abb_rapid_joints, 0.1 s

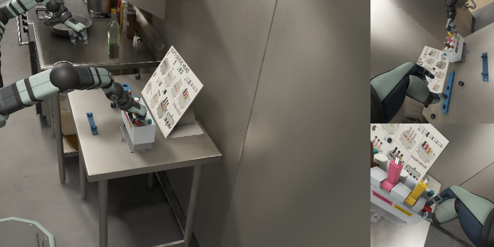R joints 123 19 45 91 39 5 -6, 618 -107 1013, 4 20 -98, 99 -14 1, 11, tips 12 23 104, 13 56 106, 6 37 54, -8 35 48. L joints 131 81 82 103 70 -23 -96, 470 346 1161, 19 -9 -98, -74 64 -21, 29, tips 13 -11 104, 12 -68 106, 6 -37 62, -8 -34 55. Torso joints 764. Base. Camera 212 -1440 1954, 35 75 -56, 93 -36 10
T_ROB_R: MoveAbsJ [122.7,19.2,45.0,90.8,38.6,4.9,-5.6], vmax, fine, tool0;
T_ROB_R: g_MoveTo 11.1;
T_ROB_R: Set_thumb [12.1,22.9,104.3];
T_ROB_R: Set_index [12.7,56.0,105.7];
T_ROB_R: Set_middle [5.9,37.2,53.5];
T_ROB_R: Set_ring [-8.3,34.5,48.3];
T_ROB_L: MoveAbsJ [130.7,80.6,82.4,103.4,69.9,-22.5,-96.3], vmax, fine, tool0;
T_ROB_L: g_MoveTo 28.8;
T_ROB_L: Set_thumb [12.5,-10.7,104.4];
T_ROB_L: Set_index [12.5,-67.5,105.5];
T_ROB_L: Set_middle [5.5,-36.6,62.1];
T_ROB_L: Set_ring [-8.1,-33.7,55.2];
Set_torso [764.1];
Set_base [0.0,0.0,0.0];

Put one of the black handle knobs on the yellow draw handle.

T_ROB_R: MoveAbsJ [125.2,21.9,45.2,93.9,38.5,5.0,-8.0], vmax, fine, tool0;
T_ROB_R: g_MoveTo 25.4;
T_ROB_R: Set_thumb [12.6,11.8,104.3];
T_ROB_R: Set_index [12.7,66.7,105.3];
T_ROB_R: Set_middle [5.4,36.8,58.2];
T_ROB_R: Set_ring [-8.3,33.6,53.3];
T_ROB_L: MoveAbsJ [129.7,69.0,81.8,96.0,70.6,-14.6,-83.1], vmax, fine, tool0;
T_ROB_L: Set_thumb [12.6,-10.7,104.4];
T_ROB_L: Set_index [12.6,-66.6,105.5];
T_ROB_L: Set_middle [5.5,-36.6,62.2];
Set_base [-0.1,-0.3,0.0];
